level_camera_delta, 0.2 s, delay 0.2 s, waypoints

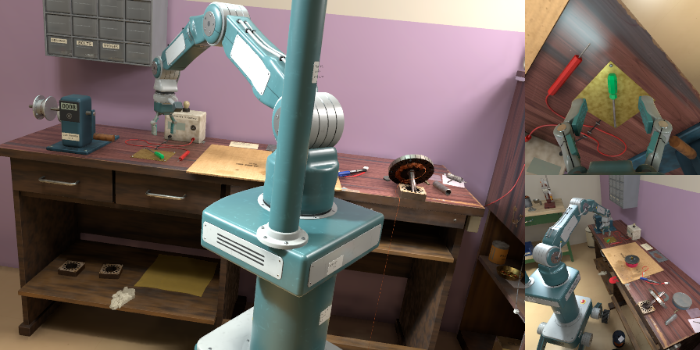R -284 341 1411, -1 100 0, -78 0 -63, 54. Base. Camera 435, 3 31 95, 100 -9 0

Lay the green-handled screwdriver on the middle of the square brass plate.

R528441462500500500516 B500500500
